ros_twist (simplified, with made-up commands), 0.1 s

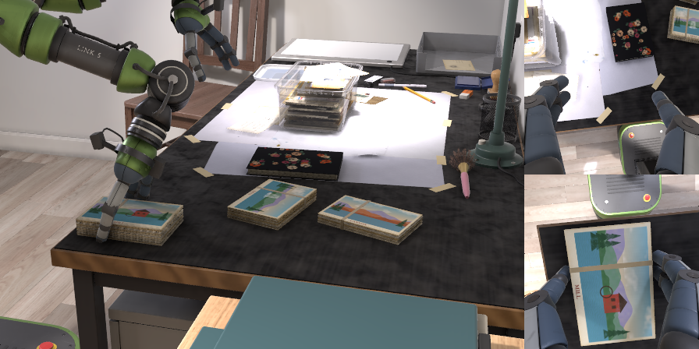R 505 -147 20, -34 5 -94, 1 100 5, 108, tips 0 -63 145, 12 62 147, -12 62 147. L 534 298 173, 49 -9 -87, -18 -98 0, 116, tips 0 67 146, 12 -66 147, -12 -66 147. Camera 1020 -1194 544, -23 90 -37, 97 25 0

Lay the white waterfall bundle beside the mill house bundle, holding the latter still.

right_twist: {linear: {x: 0.000, y: 0.000, z: 0.000}, angular: {x: 0.00, y: 0.00, z: 0.00}}
right_gripper: {position: 0.116}
right_thumb: {thumb_x: 0.000, thumb_y: 0.004, thumb_z: 0.011}
right_index: {index_x: 0.000, index_y: 0.000, index_z: 0.000}
right_middle: {middle_x: 0.000, middle_y: 0.000, middle_z: 0.000}
left_twist: {linear: {x: 0.000, y: 0.000, z: 0.000}, angular: {x: 0.00, y: 0.00, z: 0.00}}
left_gripper: {position: 0.116}
left_thumb: {thumb_x: 0.000, thumb_y: 0.000, thumb_z: 0.000}
left_index: {index_x: 0.000, index_y: 0.000, index_z: 0.000}
left_middle: {middle_x: 0.000, middle_y: 0.000, middle_z: 0.000}
